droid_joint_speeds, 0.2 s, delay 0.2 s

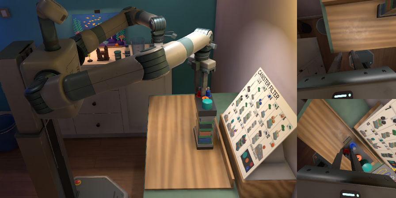R joints 108 6 -104 67 -69 86 22, 693 14 1062, 0 0 -100, 59 -81 0, 30. L joints 105 55 -92 120 102 -94 -112, 506 281 1050, 0 0 -100, 3 -100 0, 37. Torso joints 695. Base. Camera 513 -1119 1720, -5 85 -52, 100 2 -5

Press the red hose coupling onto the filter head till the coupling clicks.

[0.16, 0.19, 0.07, 0.38, 0.07, 0.05, 0.19, 0.49, 0.00, -0.01, 0.00, 0.00, 0.00, 0.00, 0.00, 0.71, 0.000, 0.000, 0.000, 0.00]
